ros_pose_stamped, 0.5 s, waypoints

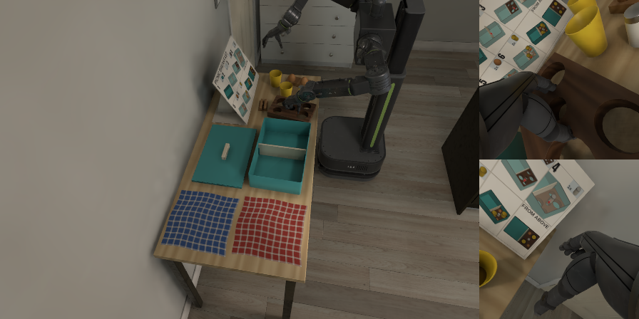R 566 58 188, 0 0 -100, 100 0 0, 81, tips 13 -10 103, 18 89 104, 3 90 105, -11 90 102, -24 88 86. L 415 417 53, 0 0 -100, -90 43 0, 57, tips 13 -7 105, 19 -80 107, 6 -74 105, -8 -33 49, -18 -34 44. Base. Camera 341 1705 1229, 18 -61 -77, -98 -20 -7
right_pose: {position: {x: 0.5659, y: 0.0582, z: 0.1884}, orientation: {x: 0.707, y: 0.707, z: -0.002, w: 0.000}}
right_gripper: {position: 0.0806}
right_thumb: {thumb_x: 0.0126, thumb_y: -0.0104, thumb_z: 0.1033}
right_index: {index_x: 0.0177, index_y: 0.0890, index_z: 0.1043}
right_middle: {middle_x: 0.0033, middle_y: 0.0896, middle_z: 0.1053}
right_ring: {ring_x: -0.0105, ring_y: 0.0899, ring_z: 0.1022}
right_little: {little_x: -0.0237, little_y: 0.0878, little_z: 0.0858}
left_pose: {position: {x: 0.4147, y: 0.4165, z: 0.0527}, orientation: {x: 0.536, y: -0.844, z: 0.000, w: 0.001}}
left_gripper: {position: 0.0570}
left_thumb: {thumb_x: 0.0126, thumb_y: -0.0073, thumb_z: 0.1049}
left_index: {index_x: 0.0194, index_y: -0.0797, index_z: 0.1067}
left_middle: {middle_x: 0.0056, middle_y: -0.0741, middle_z: 0.1053}
left_ring: {ring_x: -0.0080, ring_y: -0.0334, ring_z: 0.0492}
left_little: {little_x: -0.0180, little_y: -0.0337, little_z: 0.0440}
base: {forward: 0.0000, left: 0.0000, turn_left: 0.000}

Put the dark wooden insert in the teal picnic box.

right_pose: {position: {x: 0.5656, y: 0.0579, z: 0.1885}, orientation: {x: 0.707, y: 0.707, z: -0.002, w: 0.001}}
left_pose: {position: {x: 0.4138, y: 0.4325, z: 0.1269}, orientation: {x: 0.562, y: -0.827, z: 0.000, w: 0.001}}
left_gripper: {position: 0.0420}
left_thumb: {thumb_x: 0.0150, thumb_y: -0.0389, thumb_z: 0.0978}
left_index: {index_x: 0.0194, index_y: -0.0707, index_z: 0.1077}
left_middle: {middle_x: 0.0052, middle_y: -0.0552, middle_z: 0.1015}
left_ring: {ring_x: -0.0081, ring_y: -0.0344, ring_z: 0.0474}
left_little: {little_x: -0.0179, little_y: -0.0347, little_z: 0.0432}
base: {forward: -0.0001, left: 0.0001, turn_left: 0.000}
